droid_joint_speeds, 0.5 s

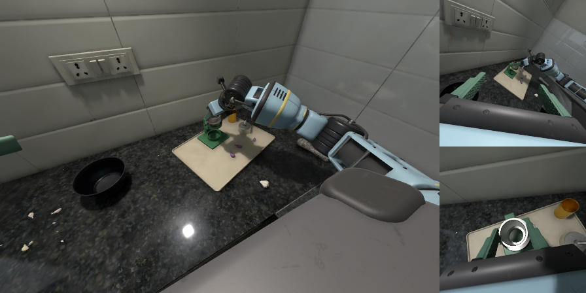R joints 87 43 -57 89 -127 67 28, 683 -269 144, 64 14 -76, 20 -98 0, 56. L joints 12 118 18 132 1 8 -55, 456 181 366, 56 -78 -30, -74 -62 24, 110. Torso joints 440. Base. Head -27 45. Camera 168 -37 514, 63 -32 -71, -46 -89 0

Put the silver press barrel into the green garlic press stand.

[-0.05, -0.01, -0.01, -0.02, -0.04, -0.06, 0.01, 0.58, -0.01, 0.00, 0.01, 0.00, 0.00, 0.00, 0.00, 0.00, 0.000, 0.000, 0.000, 0.000, 0.00, 0.00]
